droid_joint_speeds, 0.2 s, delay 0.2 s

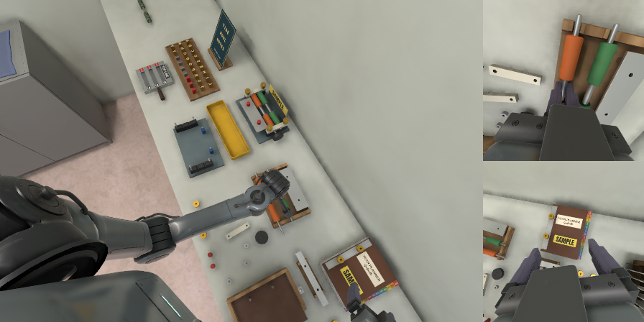R joints -34 -6 23 135 -43 -61 24, 330 -300 202, 57 0 -82, 0 -100 0, 94. L joints 2 -2 -26 83 19 -85 71, 406 86 33, 0 0 -100, 90 -44 0, 11. Torso joints 595. Base. Head 42 69. Camera 202 37 902, 27 24 -93, 66 -75 0

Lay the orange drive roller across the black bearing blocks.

[0.00, 0.00, 0.00, 0.00, 0.00, 0.00, 0.00, 0.00, 0.00, 0.06, -0.07, 0.20, 0.05, -0.18, 0.02, 1.00, 0.000, 0.000, 0.000, 0.00, 0.00, 0.00]
